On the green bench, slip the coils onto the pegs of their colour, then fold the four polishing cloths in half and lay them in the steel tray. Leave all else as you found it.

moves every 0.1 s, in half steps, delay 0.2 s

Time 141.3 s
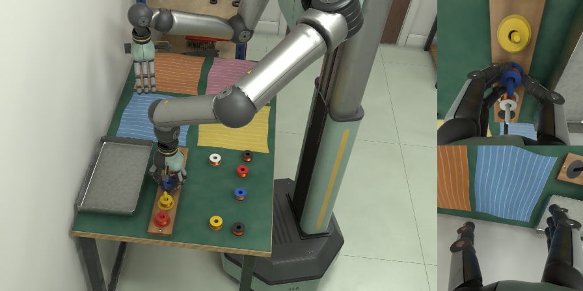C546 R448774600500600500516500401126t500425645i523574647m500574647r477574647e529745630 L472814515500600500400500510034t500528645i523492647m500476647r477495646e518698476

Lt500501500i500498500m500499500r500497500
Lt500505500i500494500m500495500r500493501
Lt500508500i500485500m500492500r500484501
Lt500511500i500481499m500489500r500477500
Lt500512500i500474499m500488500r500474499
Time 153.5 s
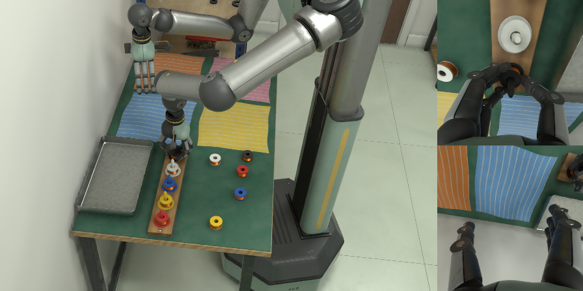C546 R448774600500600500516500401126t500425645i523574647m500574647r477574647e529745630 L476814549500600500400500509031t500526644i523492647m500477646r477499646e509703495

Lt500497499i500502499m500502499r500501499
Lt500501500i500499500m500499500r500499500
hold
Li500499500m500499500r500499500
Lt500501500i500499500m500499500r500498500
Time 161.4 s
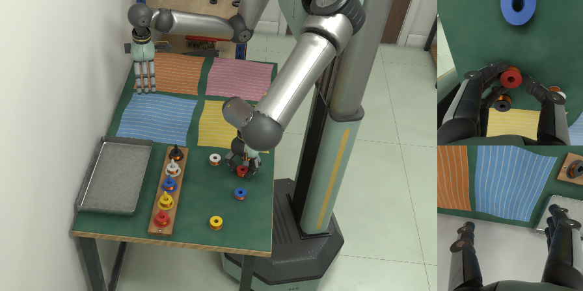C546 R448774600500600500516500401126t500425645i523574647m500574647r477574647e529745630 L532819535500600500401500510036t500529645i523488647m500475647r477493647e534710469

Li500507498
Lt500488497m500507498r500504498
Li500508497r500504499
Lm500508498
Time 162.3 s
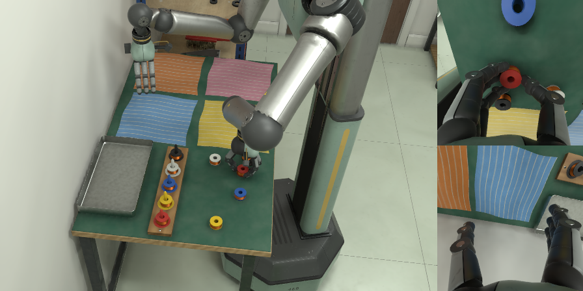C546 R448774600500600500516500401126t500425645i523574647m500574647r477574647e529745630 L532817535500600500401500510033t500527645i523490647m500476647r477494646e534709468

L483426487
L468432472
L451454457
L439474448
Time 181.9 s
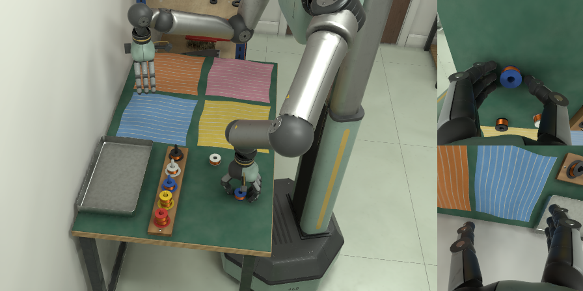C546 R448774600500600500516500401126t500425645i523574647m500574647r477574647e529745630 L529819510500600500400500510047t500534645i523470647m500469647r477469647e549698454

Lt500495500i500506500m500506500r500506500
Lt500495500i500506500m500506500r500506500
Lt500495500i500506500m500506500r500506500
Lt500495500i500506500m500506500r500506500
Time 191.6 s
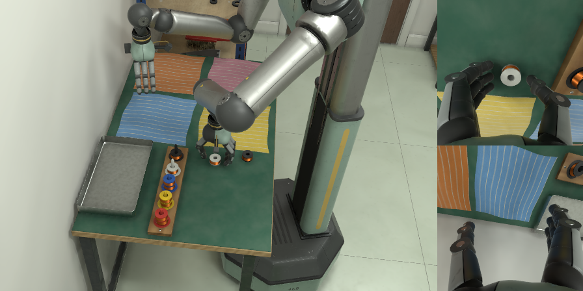C546 R448774600500600500516500401126t500425645i523574647m500574647r477574647e529745630 L509818547500600500400500510058t500539645i523463646m500463647r477463647e520709483

L502498502
hold
L500498502498500500500t500498500i500502500m500502500r500502500
Lt500495500i500505500m500505500r500505500
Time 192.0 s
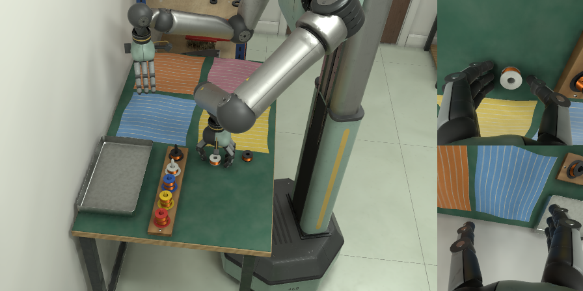C546 R448774600500600500516500401126t500425645i523574647m500574647r477574647e529745630 L509819547500600500400500510058t500539645i523463646m500463647r477463647e520710483

L502498500500500500500m500505500
L502498500t500495500i500505500m500505500r500505500
Lt500494500i500505500m500505500r500505500
Lt500494500i500505500m500505500r500505500
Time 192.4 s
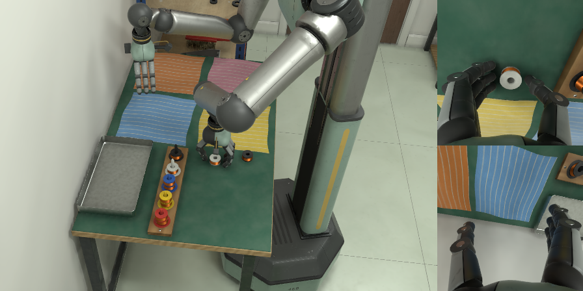C546 R448774600500600500516500401126t500425645i523574647m500574647r477574647e529745630 L509819547500600500400500510050t500535645i523467647m500467647r477467647e520710484

Lt500494500i500505500m500506500r500506500
Lt500494500i500505500m500506500r500506500
Lt500494500i500505500m500506500r500506500
Lt500499500i500505500m500506500r500506500
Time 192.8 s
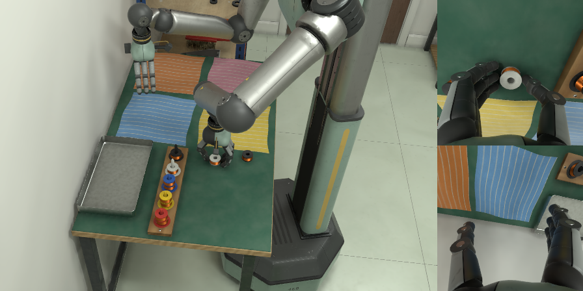C546 R448774600500600500516500401126t500425645i523574647m500574647r477574647e529745630 L509819547500600500400500510037t500529645i523473647m500474647r477474647e520710484

Li500505500m500501499r500506499
Lt500500499i500505500m500500499r500506500
Li500505500r500505500
Li500505500r500505500
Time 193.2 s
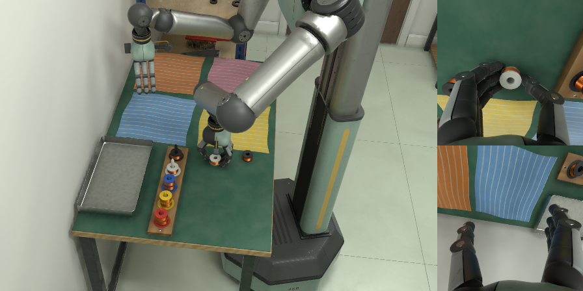C546 R448774600500600500516500401126t500425645i523574647m500574647r477574647e529745630 L509819547500600500400500510036t500528646i523479647m500475647r477481646e520710484

Li500505500r500505500
Li500505500r500505500
Li500505500r500505500
Li500505500r500505500
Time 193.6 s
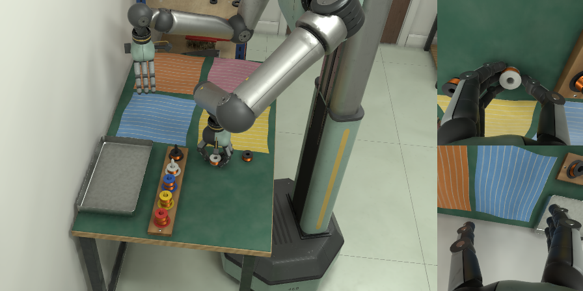C546 R448774600500600500516500401126t500425645i523574647m500574647r477574647e529745630 L509819547500600500400500510036t500528645i523484647m500474647r477486647e520710484

Li500505500r500505500
Li500505500r500501500
Li500505500
Li500506500
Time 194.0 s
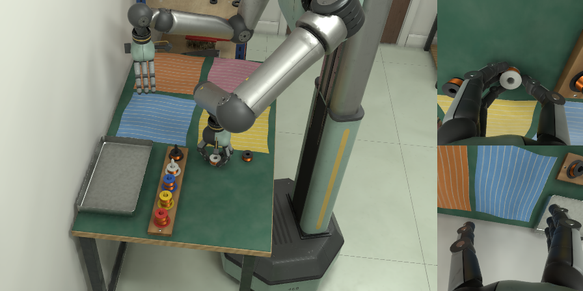C546 R448774600500600500516500401126t500425645i523574647m500574647r477574647e529745630 L509819547500600500400500510036t500528645i523489647m500474646r477490647e520710484

Lt500495499i500502499m500502500r500505498
Lt500491498i500502498m500504499r500507497
Lt500490497i500502498m500504499r500507497
Li500503498m500504499r500507498
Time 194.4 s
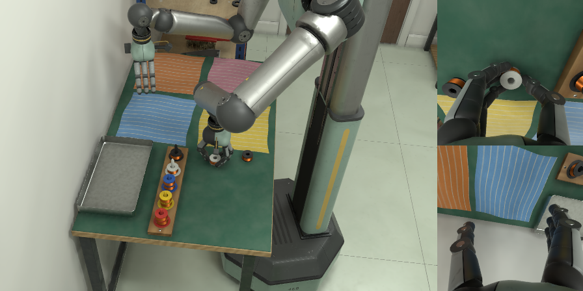C546 R448774600500600500516500401126t500425645i523574647m500574647r477574647e529745630 L509819547500600500400500510035t500528645i523492647m500475646r477490647e520710484

Lt500491498
hold
Li500504499m500505499
hold
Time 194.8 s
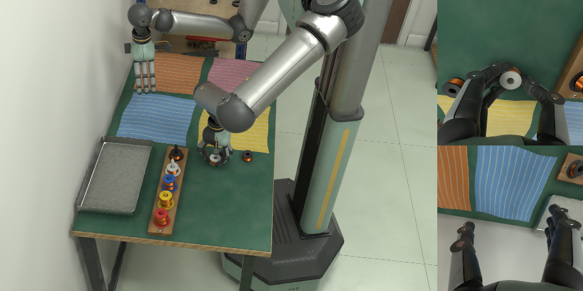C546 R448774600500600500516500401126t500425645i523574647m500574647r477574647e529745630 L509819547500600500400500510033t500527645i523492646m500476646r477491647e520710484

L502488502t500490498
L502476502t500490497i500504498
L502460500
L500446498t500490497r500507497
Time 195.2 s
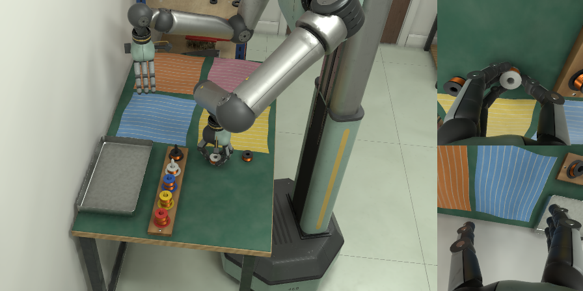C546 R448774600500600500516500401126t500425645i523574647m500574647r477574647e529745630 L509816547500600500400500510033t500527645i523492646m500476646r477491647e520709483

L492430497t500489497i500505498m500506499
L484426493t500488497
L461440482i500506498m500508498r500504499
L438462474i500507498
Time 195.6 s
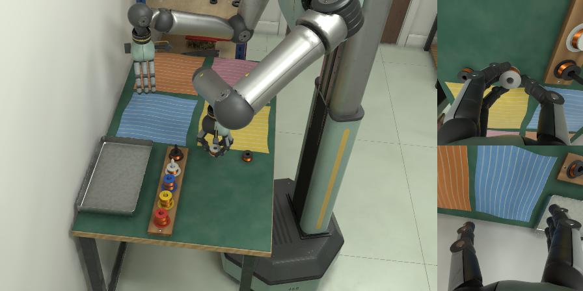C546 R448774600500600500516500401126t500425645i523574647m500574647r477574647e529745630 L508804547500600500400500510032t500526644i523492646m500476646r477494646e518704481

L424484469i500507497m500509498e490468493
L422498465e490476499
L422502465e490484503
L428502469e490488505
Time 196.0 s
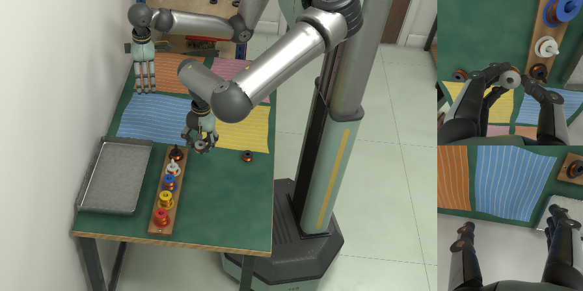C546 R448774600500600500516500401126t500425645i523574647m500574647r477574647e529745630 L494798540500600500400500510032t500525645i523492647m500476647r477494646e516696478

L438502474t500490497i500505498m500507498r500503499
L451500479t500492497i500504498m500506498r500502499
L465498486
L479498491r500501499
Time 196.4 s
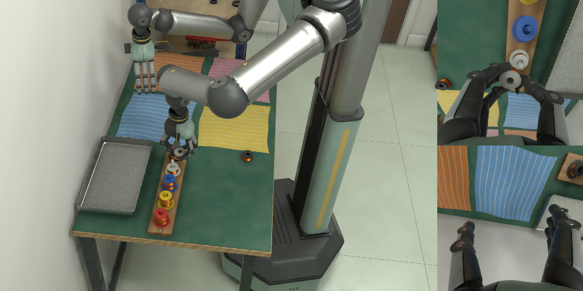C546 R448774600500600500516500401126t500425645i523574647m500574647r477574647e529745630 L477799533500600500400500510032t500526645i523492646m500476647r477494646e514693479

L492500497i500505498
L500498500t500490497m500507498r500502499
Lt500488497i500506498m500508498r500503499
L502498500m500509498
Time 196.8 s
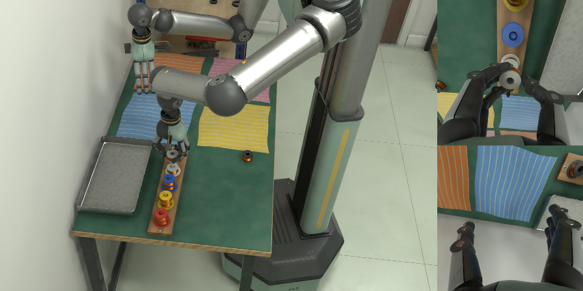C546 R448774600500600500516500401126t500425645i523574647m500574647r477574647e529745630 L474799532500600500400500510032t500526644i523492646m500476646r477494646e513693480

Li500507497
hold
hold
hold
hold
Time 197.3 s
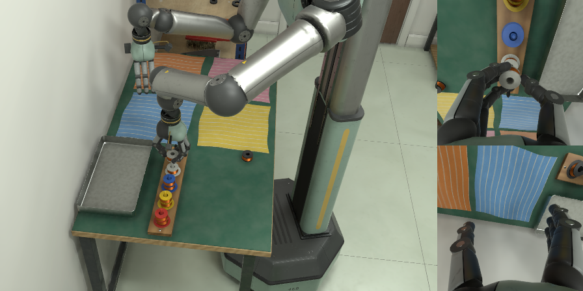C546 R448774600500600500516500401126t500425645i523574647m500574647r477574647e529745630 L474799532500600500400500510032t500525644i523493646m500476646r477494646e513693480

L502506502
L502514502
L500520502
L500524502
L502528502
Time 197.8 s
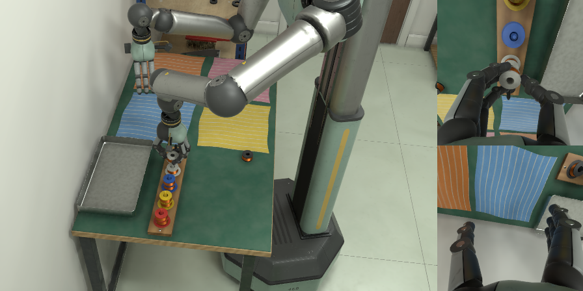C546 R448774600500600500516500401126t500425645i523574647m500574647r477574647e529745630 L474801532500600500400500510032t500525644i523493646m500476646r477494646e513694480

L502528502
L502522502
L502516500
L502508500
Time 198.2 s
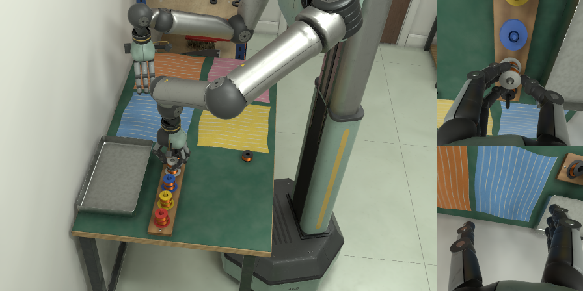C546 R448774600500600500516500401126t500425645i523574647m500574647r477574647e529745630 L474808532500600500400500510032t500525644i523493646m500476646r477494646e513698483

hold
L502498502
hold
Lt500491498i500505498m500507498r500502500
Lt500497499i500502499m500502499r500501500
Lt500501500i500499500m500499500r500499500
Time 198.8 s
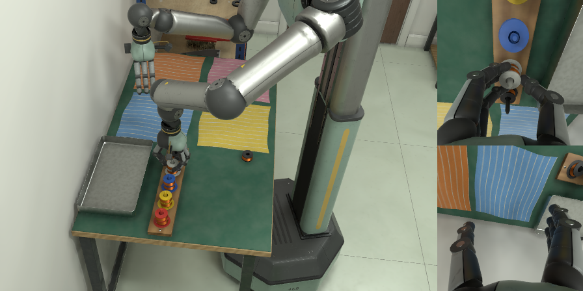C546 R448774600500600500516500401126t500425645i523574647m500574647r477574647e529745630 L474809532500600500400500510032t500526645i523492646m500476646r477494646e513698483

hold
Lt500501500i500499500m500499500r500498500
Li500499500m500499500
Lt500503500i500497500m500497500r500496500
Lt500507500i500490500m500494500r500490500
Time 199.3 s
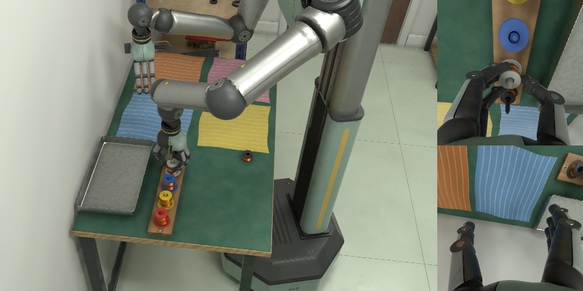C546 R448774600500600500516500401126t500425645i523574647m500574647r477574647e529745630 L474809532500600500400500510035t500527645i523491647m500474647r477492646e513698483

Lt500510500i500483499m500491500r500483499
Lt500512500i500476499m500489500r500473499
Lt500512500i500478500m500489500r500476500
Lt500508500i500487500m500493500r500486500
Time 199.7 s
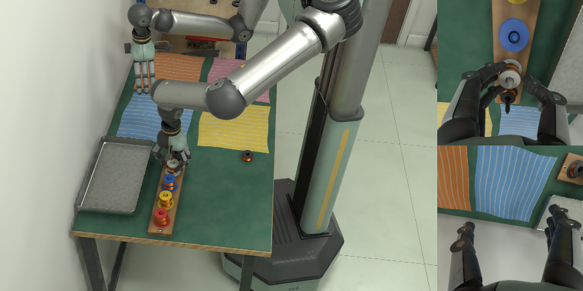C546 R448774600500600500516500401126t500425645i523574647m500574647r477574647e529745630 L474809532500600500400500510049t500534645i523479646m500467647r477481646e513698483

Lt500503500m500497500
Li500499500m500501500
Lt500498500m500502500
Lm500503500r500500501
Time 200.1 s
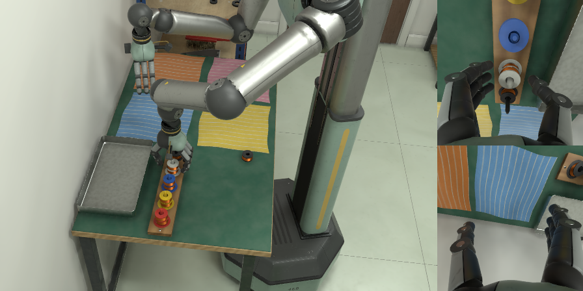C546 R448774600500600500516500401126t500425645i523574647m500574647r477574647e529745630 L474809532500600500400500510063t500541645i523463646m500461647r477462646e513698483

Lt500497500m500503500
hold
Lt500498500r500501500
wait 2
L502488502
L502474502
L502458500
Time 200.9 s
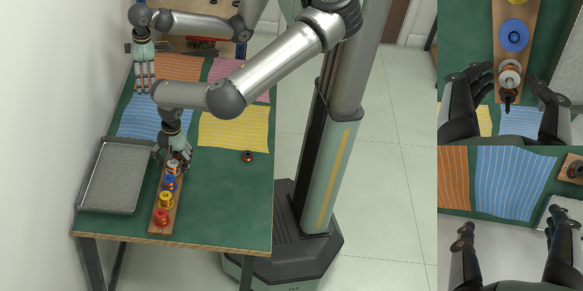C546 R448774600500600500516500401126t500425645i523574647m500574647r477574647e529745630 L474809532500600500400500510059t500539645i523463646m500463647r477463647e513698483

L508446501
L529444510500502500500
L555454518500506500500
L574478523500508500500
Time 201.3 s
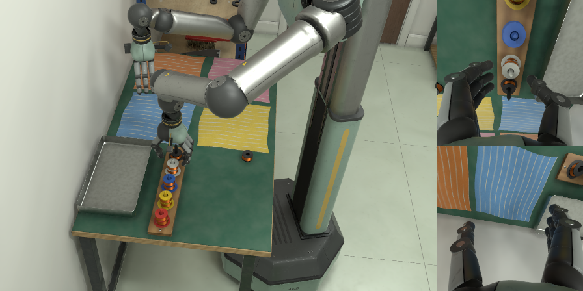C546 R448774600500600500516500401126t500425645i523574647m500574647r477574647e529745630 L477798533500600500401500511059t500539645i523463646m500463647r477463647e514693479

L584496529500508500500e509506491
L588506528500508498500e508512497
L584506529500508500500e508516499
L586508531500508500500
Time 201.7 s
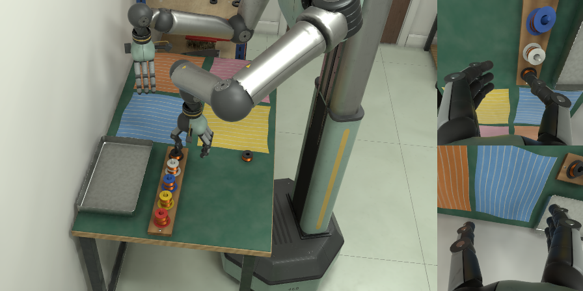C546 R448774600500600500516500401126t500425645i523574647m500574647r477574647e529745630 L494796538500600500401500517059t500539645i523463646m500463647r477463647e517694476

L586506531500508500500
L588506530500508500500
L588506530500508498500
L586506529500508498500
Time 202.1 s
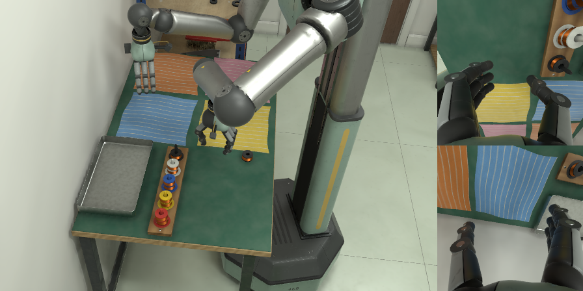C546 R448774600500600500516500401126t500425645i523574647m500574647r477574647e529745630 L511798544499600500402499522059t500539645i523463646m500463647r477463647e518698476

L582510529500508500500
L576522527500508500500
L561536520500506500500
L541546513500504500500
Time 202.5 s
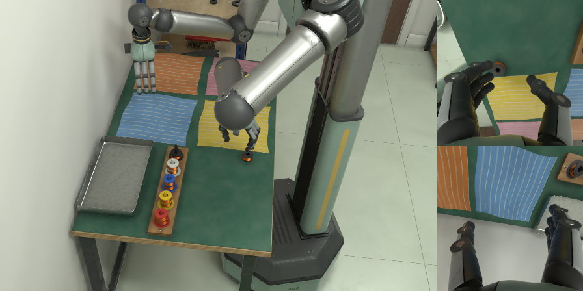C546 R448774600500600500516500401126t500425645i523574647m500574647r477574647e529745630 L531801551500600500404500529059t500539645i523463646m500463647r477463647e519707482

L523554509e516528507
L510552503e514518501
L504548502
L502536502
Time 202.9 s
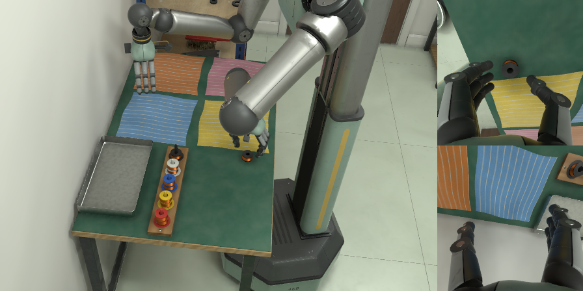C546 R448774600500600500516500401126t500425645i523574647m500574647r477574647e529745630 L537813553500600500405500530059t500539645i523463646m500463647r477463647e523714485

L502524502
hold
L502502500
hold
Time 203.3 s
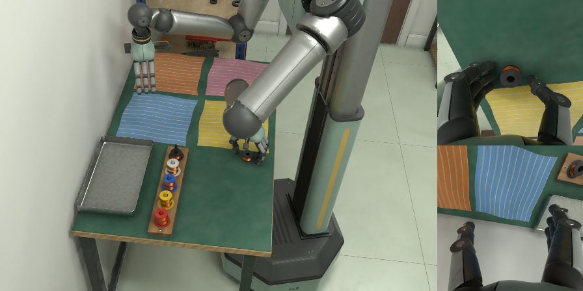C546 R448774600500600500516500401126t500425645i523574647m500574647r477574647e529745630 L537819553500600500405500530059t500539645i523463646m500463647r477463647e524716485

hold
Lt500498500i500502500m500502500r500502500
Lt500495500i500505500m500505500r500505500
Lm500505500r500505500
Lt500495500i500505500m500505500r500505500
Lt500495500i500505500m500505500r500505500
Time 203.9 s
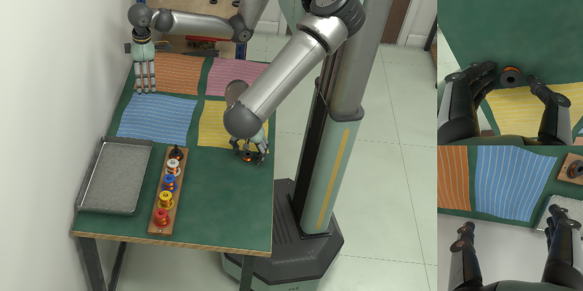C546 R448774600500600500516500401126t500425645i523574647m500574647r477574647e529745630 L537819553500600500405500530054t500537645i523465646m500465647r477466647e524716485

Lt500495500i500505500m500505500r500505500
Lt500495500i500505500m500505500r500505500
Lt500495500i500505500m500505500r500505500
Lt500495500i500505500m500505500r500505500
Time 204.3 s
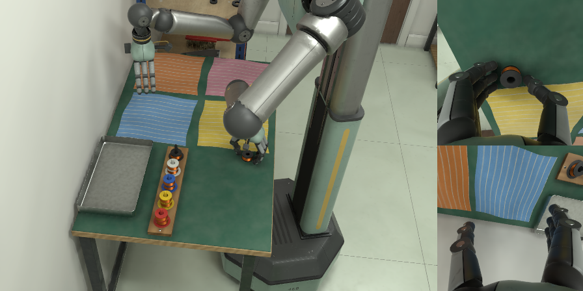C546 R448774600500600500516500401126t500425645i523574647m500574647r477574647e529745630 L537819553500600500405500530043t500532645i523471646m500471647r477471647e524716485

Lt500495500i500504500m500505500r500505500
Lt500495500i500504500m500505500r500505500
Lt500501500i500504500m500501500r500505500
Lt500501500i500504501r500505500
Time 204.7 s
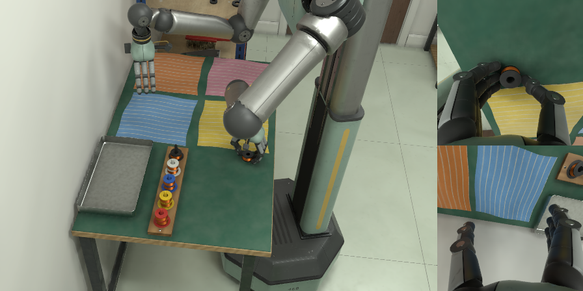C546 R448774600500600500516500401126t500425645i523574647m500574647r477574647e529745630 L537819553500600500405500530034t500528645i523476646m500475647r477477647e524716485

Li500504501r500505500
Li500505500r500505500
Li500506500r500505500
Li500506500r500505500
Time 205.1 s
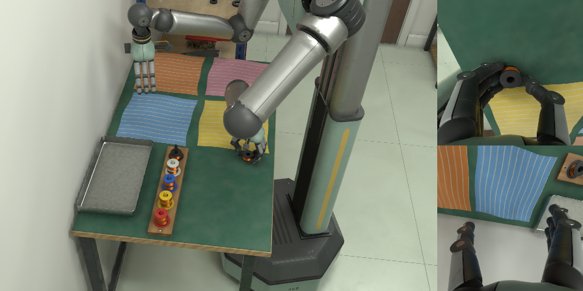C546 R448774600500600500516500401126t500425645i523574647m500574647r477574647e529745630 L537819553500600500405500530036t500529645i523481647m500475647r477483647e524716485

Li500506500r500505500
Li500506500r500505500
Li500506500r500506500
Li500506500r500506500
